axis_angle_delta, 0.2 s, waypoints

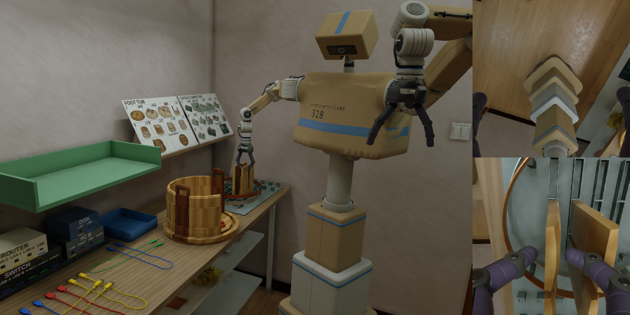R 0 -632 198, 0 0 -100, 40 -92 0, 26, tips 0 -22 146, 0 21 147. L 335 400 561, 0 0 -100, 77 -64 0, 126, tips 0 75 146, 0 -74 147. Base. Camera 1189 828 716, -59 -77 -24, -80 61 2

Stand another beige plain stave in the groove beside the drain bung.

right position: 0.0 0.1 0.0; gripper: 2.6; thumb: 0.0 0.0 0.0; index: 0.0 0.1 0.0
left position: 0.0 0.0 0.0
base: 0.0 0.0 0.0
